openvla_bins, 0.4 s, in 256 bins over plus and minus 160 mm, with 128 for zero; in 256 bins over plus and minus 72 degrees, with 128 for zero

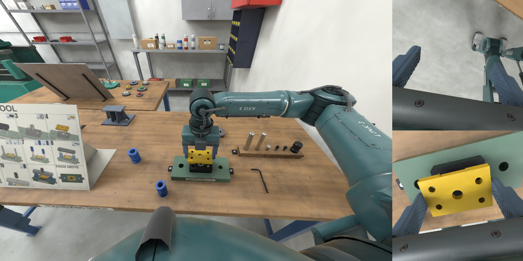R 14 88 469, 0 75 66, 100 3 -3, 86. L -433 210 276, 0 75 66, 98 -14 17, 97. Base. Head -13 41. Camera 474, 0 -75 -66

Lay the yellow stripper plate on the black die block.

130 134 133 128 128 128 173 128 128 128 128 128 128 225 128 128 128 128 128
